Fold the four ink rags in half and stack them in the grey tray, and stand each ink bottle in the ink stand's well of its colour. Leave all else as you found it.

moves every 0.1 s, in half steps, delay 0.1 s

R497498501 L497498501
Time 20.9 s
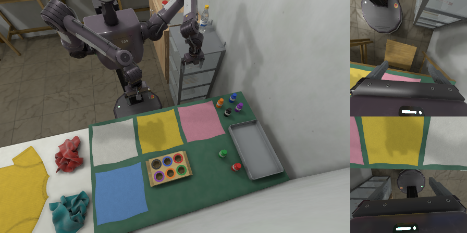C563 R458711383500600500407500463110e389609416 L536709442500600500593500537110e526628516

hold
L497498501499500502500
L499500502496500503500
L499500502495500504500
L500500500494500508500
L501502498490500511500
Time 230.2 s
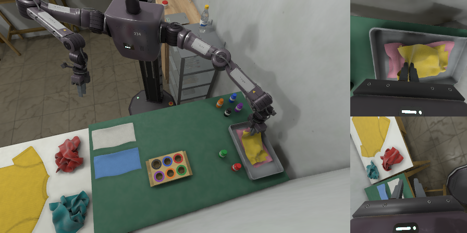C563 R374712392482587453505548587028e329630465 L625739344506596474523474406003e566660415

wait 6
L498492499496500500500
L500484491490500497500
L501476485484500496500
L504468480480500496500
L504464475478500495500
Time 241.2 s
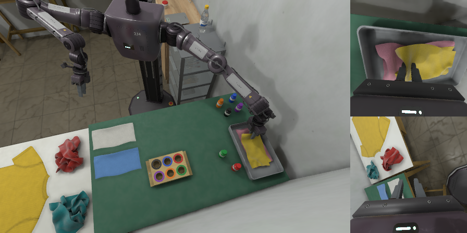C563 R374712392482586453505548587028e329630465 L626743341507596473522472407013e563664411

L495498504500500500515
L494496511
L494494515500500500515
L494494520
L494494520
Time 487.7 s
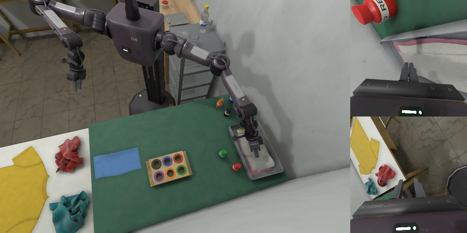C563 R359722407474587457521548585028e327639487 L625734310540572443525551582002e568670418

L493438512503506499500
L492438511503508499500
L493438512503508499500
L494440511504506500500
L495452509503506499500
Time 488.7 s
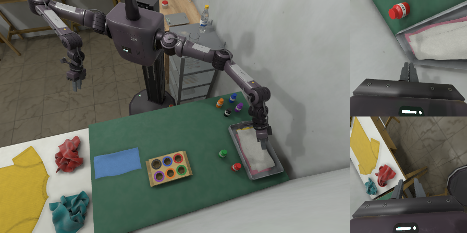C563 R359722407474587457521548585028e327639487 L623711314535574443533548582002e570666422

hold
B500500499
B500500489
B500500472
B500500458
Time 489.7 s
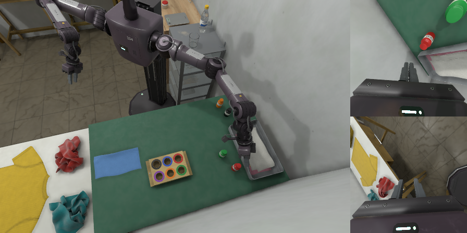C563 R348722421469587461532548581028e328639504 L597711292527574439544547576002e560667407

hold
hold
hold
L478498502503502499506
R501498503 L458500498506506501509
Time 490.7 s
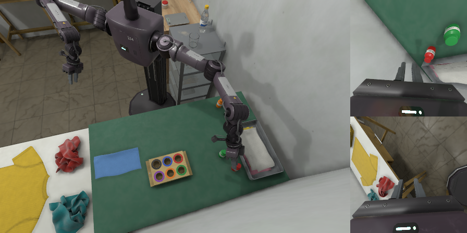C563 R349721421469587461532548582028e328639504 L577712290520581444551540576021e556668401

L409500493512512502506
L408502495512512502500
L407502496512514502506
L406502498512516502500
L406504503513518500507
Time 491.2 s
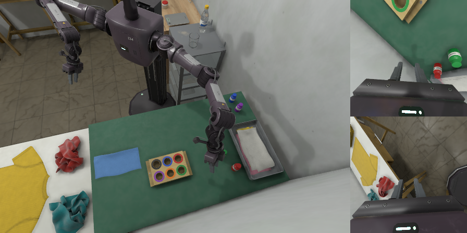C563 R349721421469587461532548582028e328639504 L551713288512587453560531573033e547670391

L407506505512520499500e463496467
L410508507512520499507e467480472
Re499496497 L411508510512520499500e467468476
Re499498497 L410508512513522498506e465466477
L408510512513524498500e460468477
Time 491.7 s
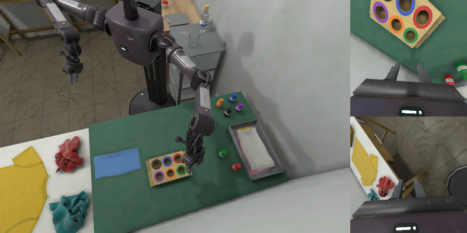C563 R349722421469587461532548582028e328639504 L526716289505592462574522564053e538665384

L406508512512522499507e452470470
L409510511512522499500e446476469
L410510512513522498507e441478474
L409510513513522498500e433478472
L408510515512522499505e429482472
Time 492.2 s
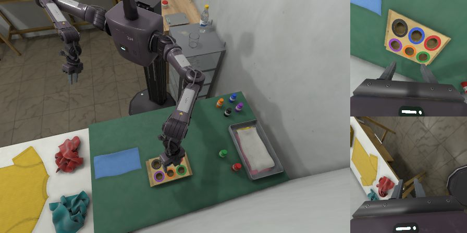C563 R349722421469587461532548582028e328639504 L500719291500596473586514548067e525658377

L410516521513520500500e433488481
L413520524512516499505e433490481
L417524529511514501500e443484488
L419530534512512502505e446488492
L421530538512512502500e445488494
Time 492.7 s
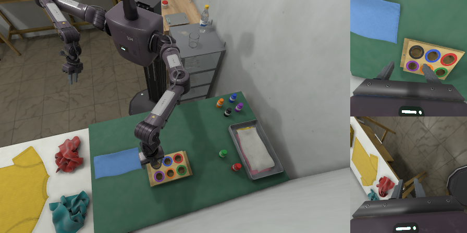C563 R349722421469587461532548582028e328639504 L476725297496599485593509535082e510654373

L420530537511512501505
L421530538511510501500
L424534537511510501500
L439526531508510502500
L456518524506508501500
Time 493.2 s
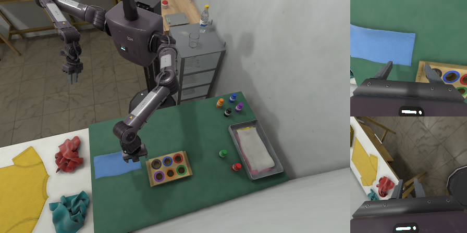C563 R348722421469587461532548582028e328639504 L454734306494600496596507526087e496656372

L476508515
L494502508502500501503
hold
hold
L504498502
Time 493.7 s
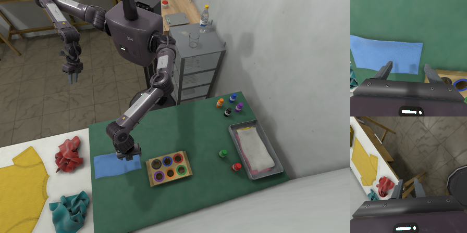C563 R349722421469587461532548581028e328639504 L450736308494600498597506524090e493657372

hold
hold
hold
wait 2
L504500505
hold
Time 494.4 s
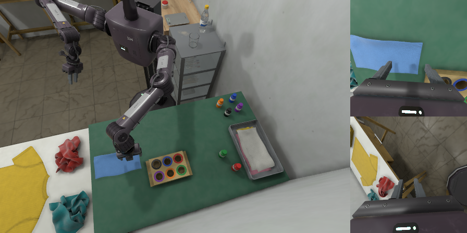C563 R348722421469587461532548581028e328639504 L450736308494600498597506524090e494657372

L505498503
L503498504
hold
L501500503
L501506503
L498516504
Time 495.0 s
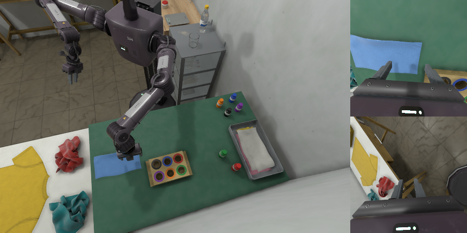C563 R348722421469587461532548581028e328639504 L450736308494600498597506524090e494657372

L498526504
L496530503
L496532503
L496530503
L498524504
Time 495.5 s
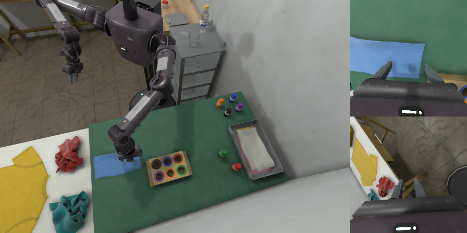C563 R348722421469587461532548581028e328639504 L449744308494600498597506524090e492662371

L500516504
hold
L501500503
hold
hold
L501502503
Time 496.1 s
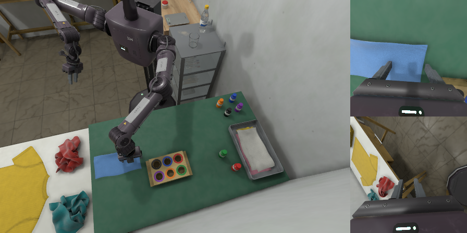C563 R348722421469587461532548581028e328639504 L449748308494600498597506524090e492663371

L500504504
L500504504
L499502502
L496502503
L496500503
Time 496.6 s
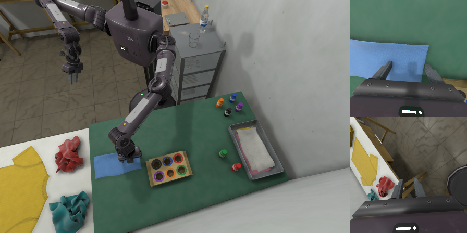C563 R349721421469587461532548581028e328639504 L448749308494600498597506524091e490664371

L493500501
L493500501
L493500501
L496500503
hold
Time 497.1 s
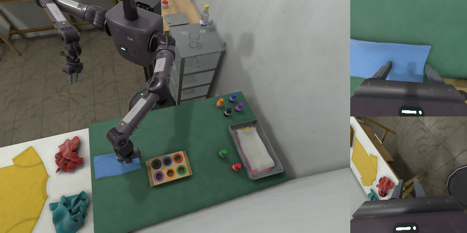C563 R348722421469587461532548581028e328639504 L447749307495600498597506524091e488664371

hold
L498498504
hold
L498496504
L499492502
L499490502
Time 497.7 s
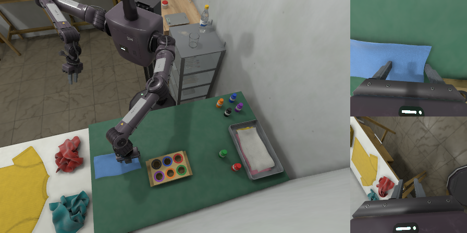C563 R348722421469587461532548581028e328639504 L446748307494600498597506524090e488664371

L498490504
L498492504
L498492504
L498492504
L498490504
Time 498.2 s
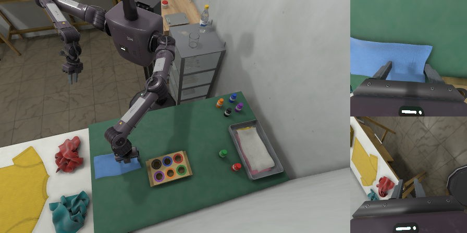C563 R348722421469587461532548581028e328639504 L445746307494600498597507524090e486663372

L496490503
L496490503e480494503
L496492503
L496492503
hold
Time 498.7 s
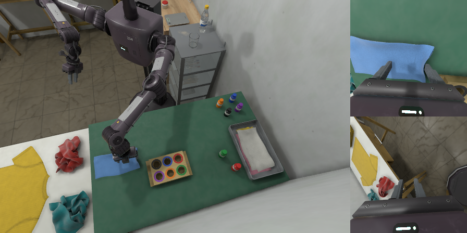C563 R348722421469587461532548581028e328639504 L443744306494600498597506524090e484662372

hold
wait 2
L504502505
L506506505
L506508505
L506508505
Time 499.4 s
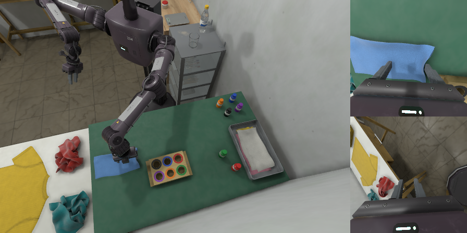C563 R348722421469587461532548581028e328639504 L444745307494600498597506524090e485662372

L504506505
L504504505
L502502505
hold
hold
